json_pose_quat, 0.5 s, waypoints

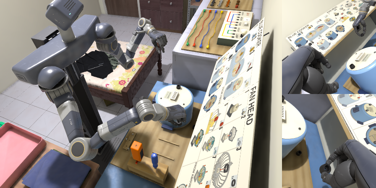R 611 -58 237, 24 10 -97, 56 80 22, 9, tips 15 30 124, 16 63 125, 7 45 62, -10 43 56, -22 42 51. L 364 359 313, 50 -36 -79, -64 46 -62, 22, tips 15 -21 124, 15 -73 126, 7 -44 74, -10 -40 66, -21 -40 59. Base. Camera 758 -603 1003, -37 60 -71, 90 42 -10
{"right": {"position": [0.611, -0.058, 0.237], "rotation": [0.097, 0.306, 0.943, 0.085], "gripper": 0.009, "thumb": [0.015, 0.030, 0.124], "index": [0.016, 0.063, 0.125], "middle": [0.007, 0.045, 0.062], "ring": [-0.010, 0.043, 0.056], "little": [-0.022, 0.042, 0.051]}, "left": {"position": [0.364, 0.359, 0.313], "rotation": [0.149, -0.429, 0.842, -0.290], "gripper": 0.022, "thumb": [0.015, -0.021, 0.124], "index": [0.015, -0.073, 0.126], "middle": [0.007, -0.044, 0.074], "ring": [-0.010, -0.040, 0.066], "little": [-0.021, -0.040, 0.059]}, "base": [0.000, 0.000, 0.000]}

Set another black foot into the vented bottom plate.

{"right": {"position": [0.595, 0.064, 0.225], "rotation": [0.023, 0.451, 0.891, 0.052], "gripper": 0.000, "thumb": [0.016, 0.041, 0.121], "index": [0.017, 0.053, 0.122], "ring": [-0.010, 0.044, 0.055], "little": [-0.022, 0.041, 0.052]}, "left": {"position": [0.364, 0.360, 0.313], "gripper": 0.023, "thumb": [0.016, -0.021, 0.124], "middle": [0.007, -0.044, 0.075], "ring": [-0.010, -0.040, 0.065]}}
